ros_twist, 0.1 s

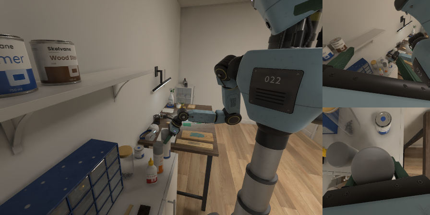R 225 -484 185, 45 -26 -86, -51 -86 -1, 65. L 275 67 827, 10 -97 -22, -90 1 -43, 110. Camera 656 234 708, -46 -82 -34, -87 49 -1

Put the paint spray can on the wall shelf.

right_twist: {linear: {x: 0.015, y: -0.012, z: 0.231}, angular: {x: 0.00, y: -0.02, z: 0.04}}
right_gripper: {position: 0.055}
left_twist: {linear: {x: 0.000, y: 0.000, z: 0.000}, angular: {x: 0.00, y: 0.00, z: 0.00}}
left_gripper: {position: 0.110}
